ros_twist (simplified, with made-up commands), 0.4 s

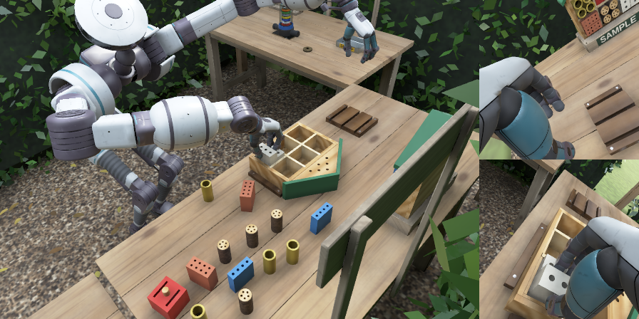R 793 -43 106, 0 0 -100, 32 95 0, 30, tips 22 31 153, 30 82 155, 6 83 154. L 941 471 244, 0 0 -100, -95 30 0, 51, tips 21 -23 153, 30 -94 155, 6 -93 154. Camera 1230 -882 940, -40 62 -68, 87 49 -7

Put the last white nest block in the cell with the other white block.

right_twist: {linear: {x: 0.000, y: 0.000, z: 0.001}, angular: {x: 0.00, y: 0.00, z: 0.00}}
right_gripper: {position: 0.033}
right_thumb: {thumb_x: -0.008, thumb_y: -0.060, thumb_z: 0.015}
right_index: {index_x: 0.001, index_y: 0.043, index_z: 0.012}
right_middle: {middle_x: 0.000, middle_y: 0.018, middle_z: 0.006}
left_twist: {linear: {x: 0.000, y: 0.000, z: 0.000}, angular: {x: 0.00, y: 0.00, z: 0.00}}
left_gripper: {position: 0.051}
left_thumb: {thumb_x: 0.000, thumb_y: 0.000, thumb_z: 0.000}
left_index: {index_x: 0.000, index_y: 0.000, index_z: 0.000}
left_middle: {middle_x: 0.000, middle_y: 0.000, middle_z: 0.000}
